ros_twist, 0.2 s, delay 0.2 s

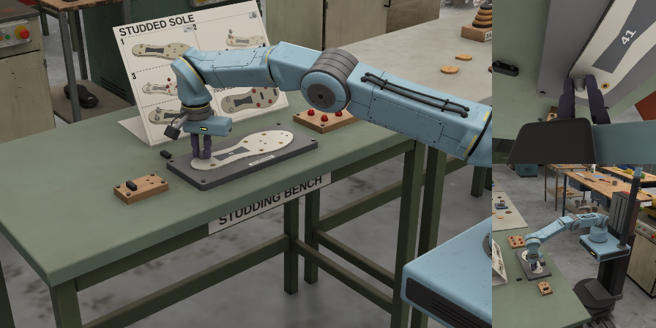R 720 284 918, 0 0 -100, -83 -55 0, 16. Base. Camera -480 1065 1608, 71 -54 -45, -62 -79 -3

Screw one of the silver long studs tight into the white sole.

twist: {linear: {x: -0.003, y: -0.015, z: 0.000}, angular: {x: 0.00, y: 0.00, z: -1.88}}
gripper: {position: 0.000}
cmd_vel: {linear: {x: 0.000, y: 0.000}, angular: {z: 0.00}}
